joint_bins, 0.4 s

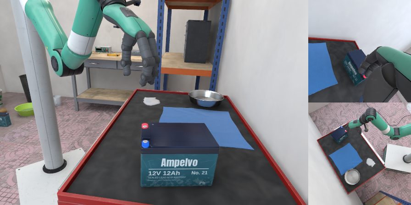R joints -10 41 100 -5 -104 7, 758 128 190, 0 2 -100, 100 1 0, 80, tips 21 7 153, 30 108 155, 6 108 155. Camera 1173 -140 301, -73 58 -36, 61 79 4

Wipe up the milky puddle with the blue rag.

106 127 100 121 158 148 138 128 134 128 128 125 128 128 127 128
